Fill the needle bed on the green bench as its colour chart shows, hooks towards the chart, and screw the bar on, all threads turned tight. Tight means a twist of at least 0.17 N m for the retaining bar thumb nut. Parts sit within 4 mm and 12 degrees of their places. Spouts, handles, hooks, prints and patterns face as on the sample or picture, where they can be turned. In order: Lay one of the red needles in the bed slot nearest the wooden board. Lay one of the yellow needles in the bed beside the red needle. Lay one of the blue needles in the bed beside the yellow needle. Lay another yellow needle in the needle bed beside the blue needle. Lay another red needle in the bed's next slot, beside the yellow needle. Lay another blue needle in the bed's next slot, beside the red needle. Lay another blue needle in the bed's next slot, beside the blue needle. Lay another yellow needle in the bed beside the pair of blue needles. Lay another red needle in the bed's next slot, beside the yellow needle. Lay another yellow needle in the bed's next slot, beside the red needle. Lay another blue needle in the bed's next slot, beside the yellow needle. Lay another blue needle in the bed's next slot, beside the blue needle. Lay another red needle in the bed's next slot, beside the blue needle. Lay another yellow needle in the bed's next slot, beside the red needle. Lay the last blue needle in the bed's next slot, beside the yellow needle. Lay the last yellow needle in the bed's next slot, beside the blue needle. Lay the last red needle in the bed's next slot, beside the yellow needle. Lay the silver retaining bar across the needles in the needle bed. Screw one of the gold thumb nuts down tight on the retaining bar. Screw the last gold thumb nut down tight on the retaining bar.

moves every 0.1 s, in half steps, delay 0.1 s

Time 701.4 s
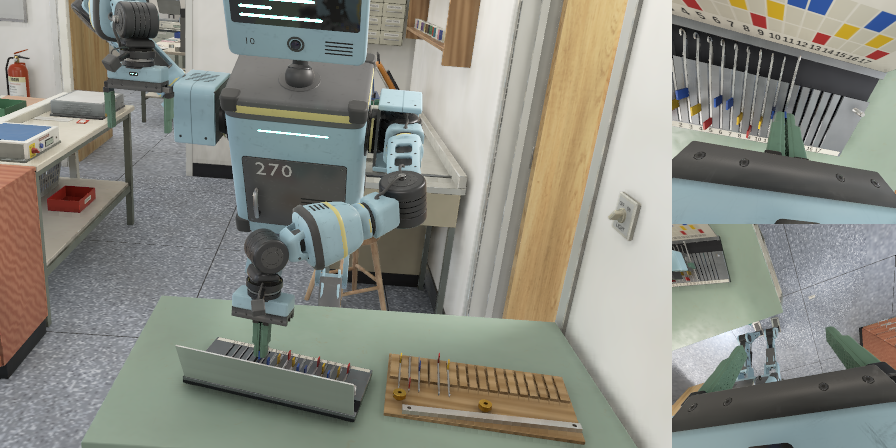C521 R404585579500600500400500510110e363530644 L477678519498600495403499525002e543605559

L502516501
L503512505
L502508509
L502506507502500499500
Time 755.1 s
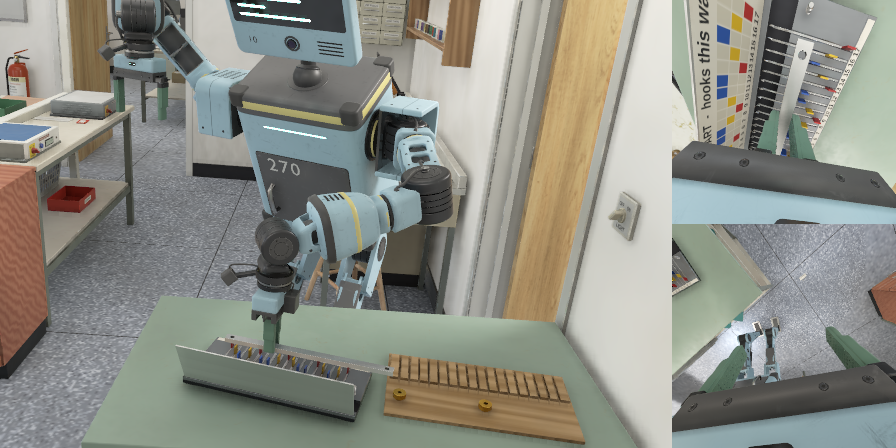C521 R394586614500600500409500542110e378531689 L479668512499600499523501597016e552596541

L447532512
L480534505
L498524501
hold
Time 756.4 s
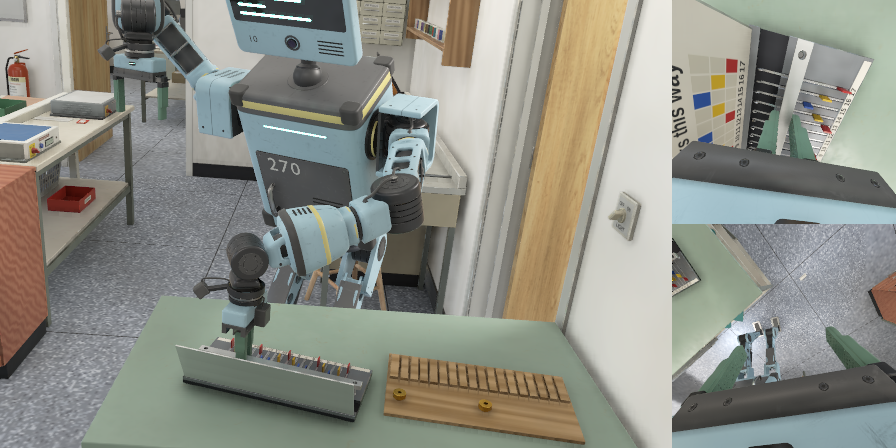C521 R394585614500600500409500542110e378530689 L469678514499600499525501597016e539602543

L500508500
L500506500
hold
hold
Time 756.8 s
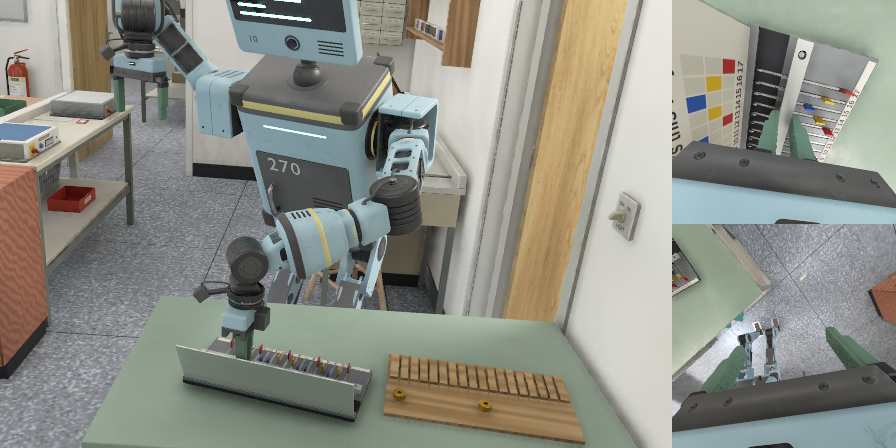C521 R394585614500600500409500542110e378530689 L469679514499600499525501597016e538603543

hold
L500504500
L500508500
L500512500
L500510500
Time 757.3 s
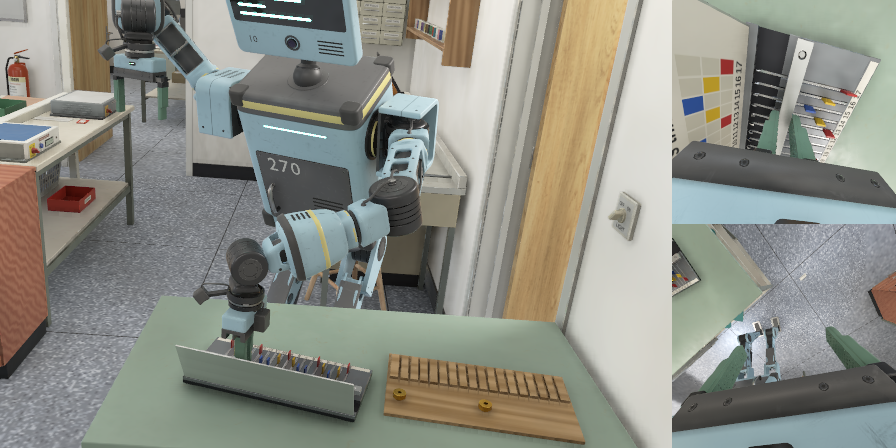C521 R394585614500600500409500542110e378530689 L469681514499600499525501597016e538604543

L500508500
L500506500
hold
hold
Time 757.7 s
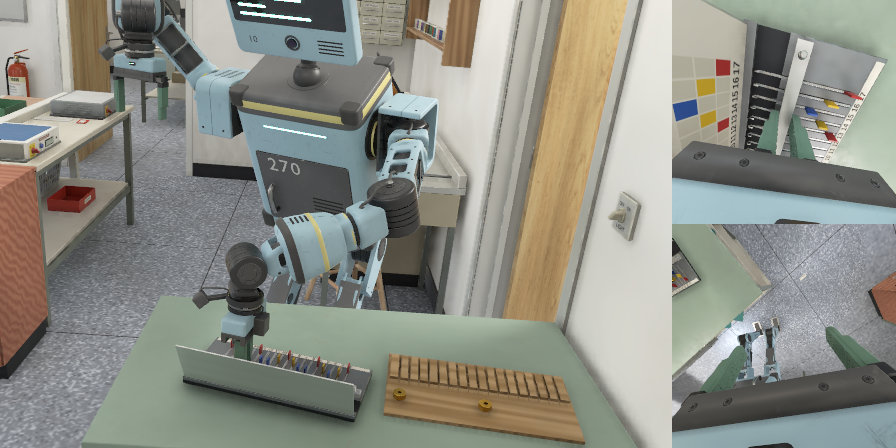C521 R394585614500600500409500542110e378530689 L469682514499600499525501597016e537605544

L502504501499500502510
L502504501499500502504
L500500500
L500486500
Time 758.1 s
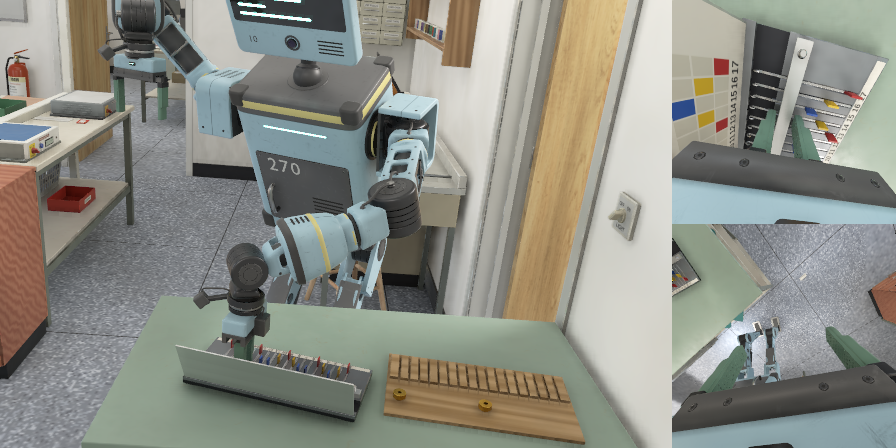C521 R394585614500600500409500542110e378530689 L469683515499600499525502597020e538605544

L500468500
L501452498
L504444499502496501500
L526440495502482501500
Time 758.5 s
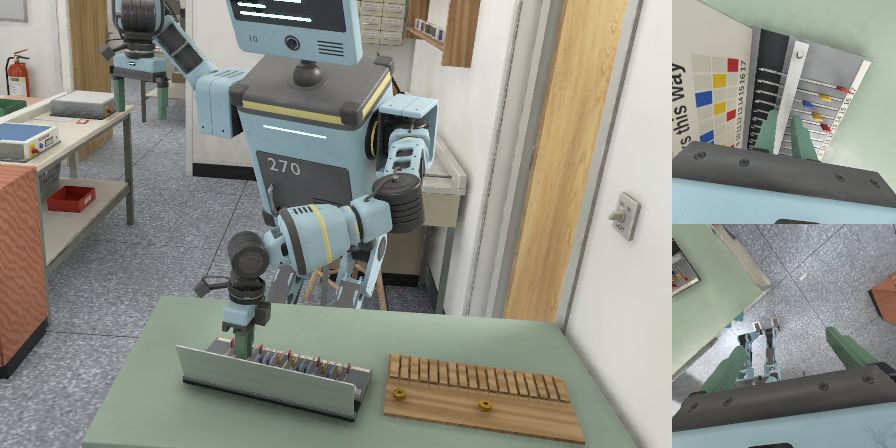C521 R394585614500600500409500542110e378530689 L469675514498600499525502597020e539602543

L550444492500466500503
L579464487500448500500
L601484483501436498503
L611498482502428499500e598488507
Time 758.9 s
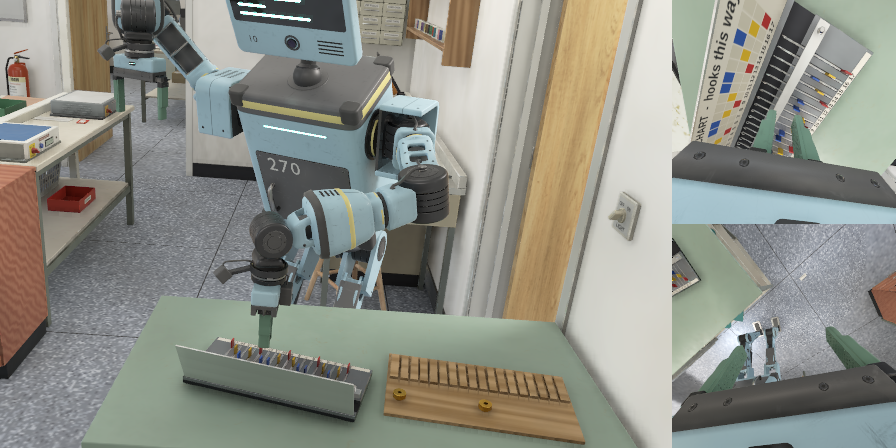C521 R394585614500600500409500542110e378530689 L482666512498600499495501600026e551596541

L611500482502426501500e593488510
L611500482500428500500
L611500482500428500504
L611498482500426500500
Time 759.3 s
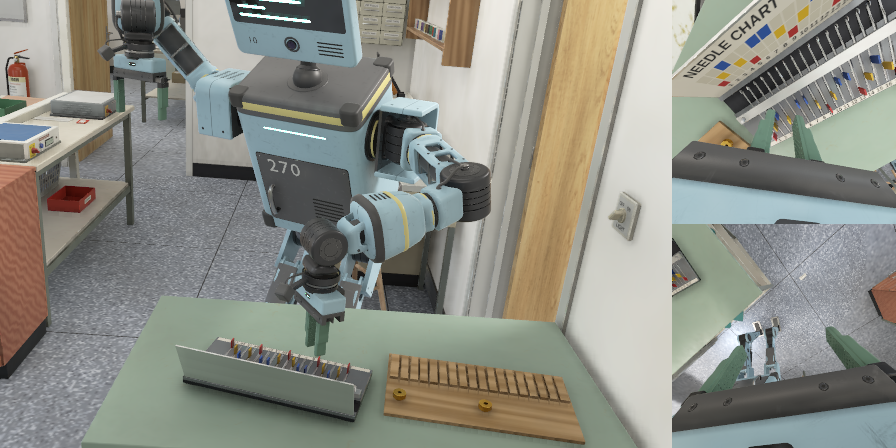C521 R394586614500600500409500542110e378531689 L506665508499600499445501583030e571594544

L611500482500426500500
L611500482500428500500
L609504481500430500504
L597518482500436500500e550498529
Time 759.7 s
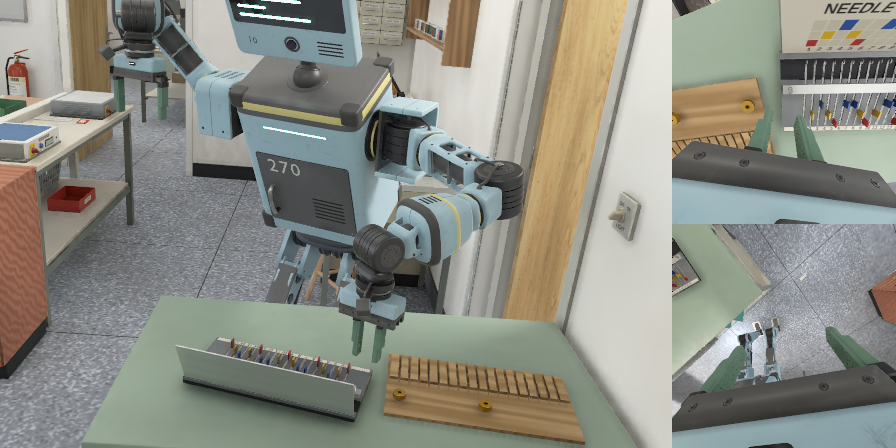C521 R394585614500600500409500542110e378531689 L530665504499600498409500543034e589594551

L579534485500448500500
L548540493501468498500
L520538497
L502522499498498499500
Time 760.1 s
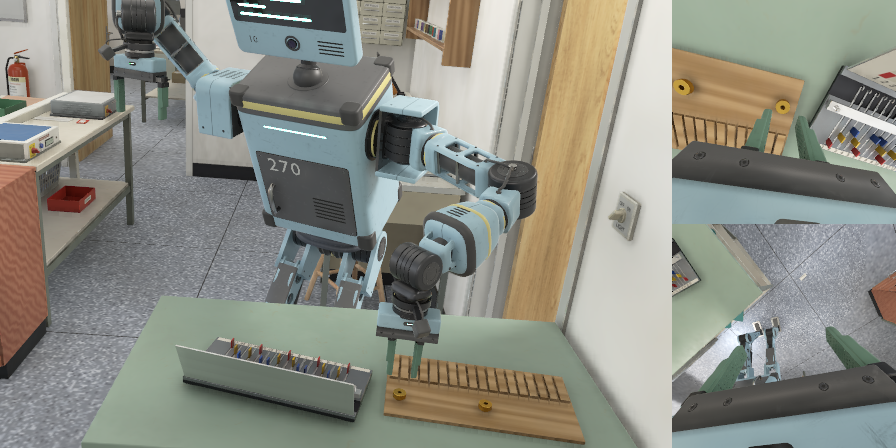C521 R394585614500600500409500542110e378530689 L544672502499600499401499511034e597595556

L500508500
hold
hold
L499512502
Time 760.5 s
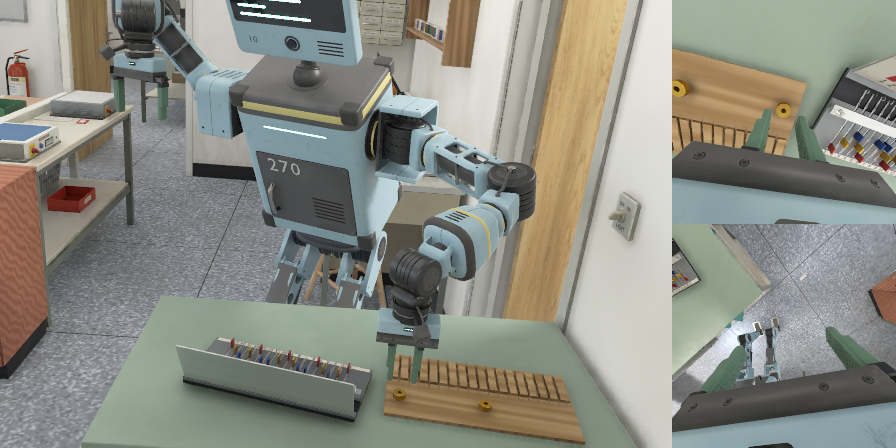C521 R394585614500600500409500542110e378530689 L544674502499600498401500511034e597596556

L499524502
L501534502
L502536501
L500534500
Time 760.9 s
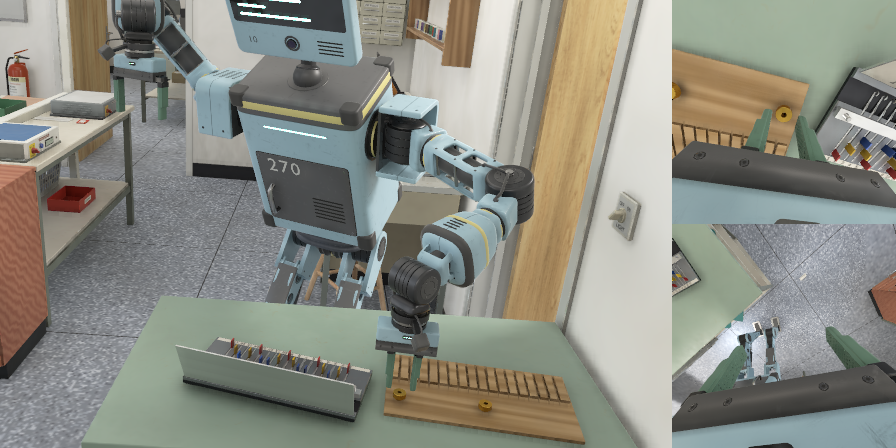C521 R394585614500600500409500542110e378530689 L545680502499600498401500511034e596597555

L500526500
L500514500
L500504500500500500466
hold
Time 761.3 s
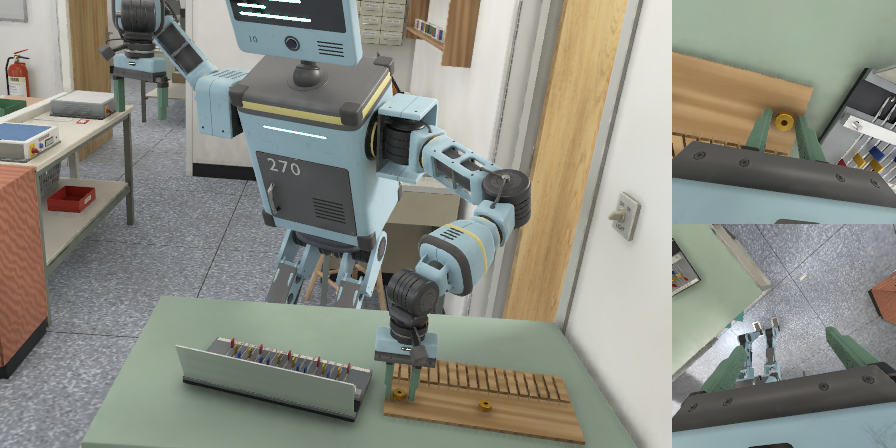C521 R394585614500600500409500542110e378530689 L544684502499600498401500511024e595600555

hold
hold
L500496500
L500484500
L500468500
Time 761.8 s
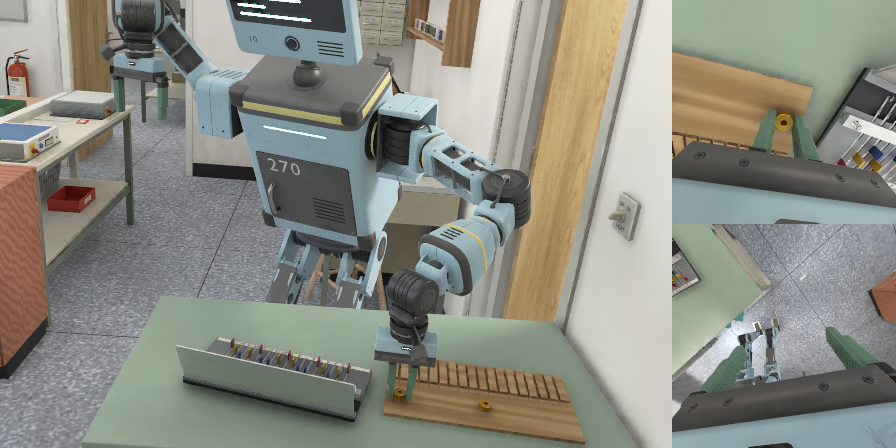C521 R394585614500600500409500542110e378530689 L544684502499600498401500511023e595600555

L498454499
L494444500500498500500
L476438504500488500500
L456440508502478501500e483476487
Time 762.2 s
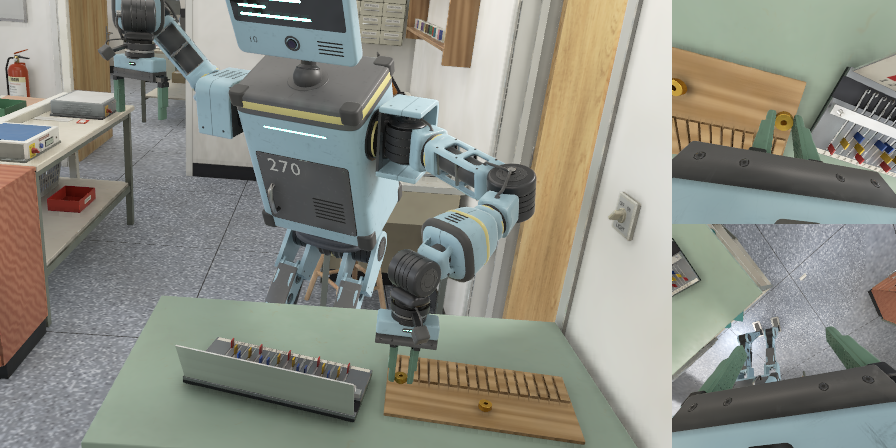C521 R394585614500600500409500542110e378530689 L543673502499600497400499509023e597597556

L425456514502464499500
L397476518501450498500
L381492522500442500500
L375498522500438500500
